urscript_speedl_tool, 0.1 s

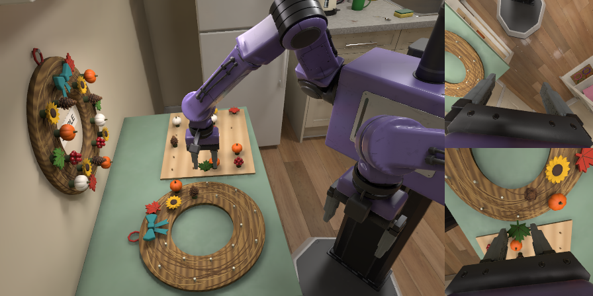R -82 632 683, 0 100 0, -100 0 -2, 48. L 225 485 327, 0 100 0, 67 0 -74, 94. Base. Camera 738, -3 64 77, 100 5 0

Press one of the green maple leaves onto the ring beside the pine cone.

speedl(in_tool([0.033, 0.003, 0.084, 0.00, 0.00, 0.00]), a=5) # right
rq_move(152) # right
speedl(in_tool([0.000, 0.000, 0.000, 0.00, 0.00, 0.00]), a=5) # left
rq_move(0) # left
set_base([0.000, 0.000, 0.00])
